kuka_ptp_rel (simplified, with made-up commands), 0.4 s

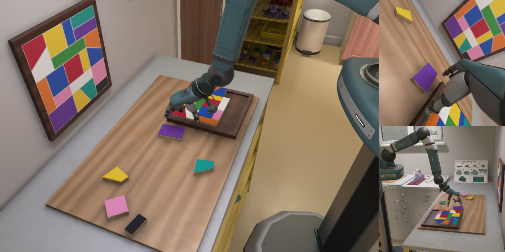R joints 21 58 112 -31 -17, 556 -184 69, 1 -19 -98, 99 -13 4, 64, tips 15 -7 124, 15 100 125, 7 43 74. Torso joints 763. Base. Camera 492 621 746, 3 -75 -66, -100 -5 0

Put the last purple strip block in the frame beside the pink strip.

PTP_REL {A1 -3.09, A2 3.16, A3 -6.29, A4 5.37, A5 0.63}
GRIP(63.3)
